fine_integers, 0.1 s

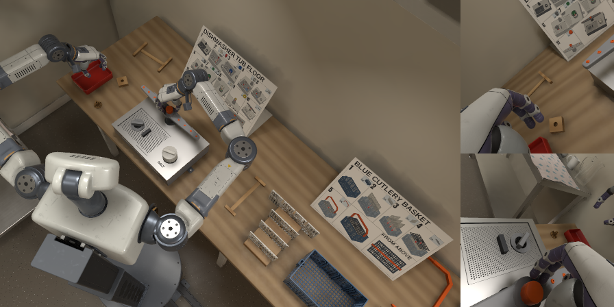R 554 5 168, 0 -1 -100, -29 96 -1, 39, tips 15 20 124, 24 73 126, 6 74 125, -10 40 66, -21 39 60. L 577 329 218, 0 0 -100, -88 47 0, 46, tips 15 -16 124, 24 -78 125, 6 -77 125, -10 -40 66, -21 -39 59. Base. Camera -139 -394 1478, 41 7 -91, 34 -94 8
55378,515,16848,-4534,31055,-103,3870,1510,1983,12447,2351,7322,12550,574,7385,12536,-1023,3996,6592,-2128,3922,5956,57659,32902,21833,16201,-26880,-6,4637,1548,-1604,12417,2373,-7757,12508,602,-7724,12493,-960,-4040,6557,-2147,-3922,5945,0,0,0

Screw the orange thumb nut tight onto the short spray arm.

55456,640,16748,-12286,28863,-87,3879,1441,1962,12444,2348,7306,12547,573,7376,12536,-1030,3993,6593,-2094,3926,5968,57658,32945,21831,16195,-26874,13,4608,1535,-1615,12418,2374,-7739,12506,576,-7785,12523,-962,-4039,6565,-2134,-3930,5946,0,4,0
